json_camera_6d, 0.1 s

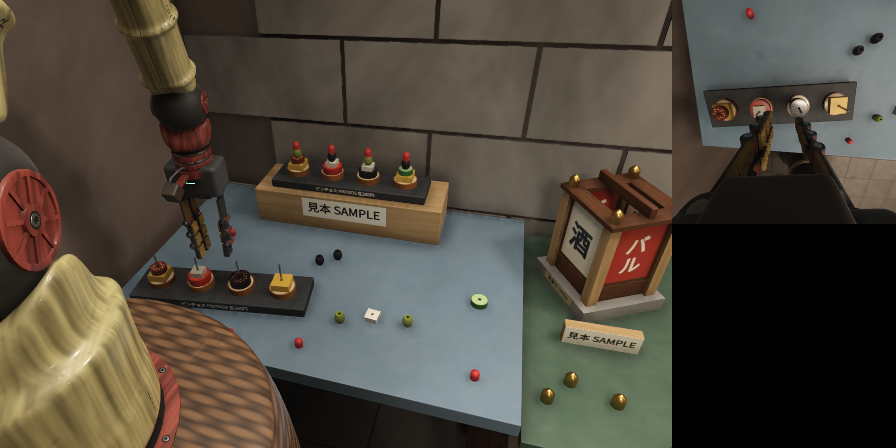R -228 38 919, 5 81 59, 98 7 -17, 36. Base. Camera 685, -5 -81 -58
{"arm": {"position": [-0.228, 0.038, 0.919], "rotation": [0.181, -0.585, 0.790, 0.982, 0.069, -0.174], "gripper": 0.036}, "base": [0.000, 0.000, 0.000]}

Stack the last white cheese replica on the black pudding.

{"arm": {"position": [-0.170, 0.046, 0.908], "rotation": [0.224, -0.581, 0.782, 0.973, 0.091, -0.211], "gripper": 0.043}, "base": [0.000, 0.000, 0.000]}
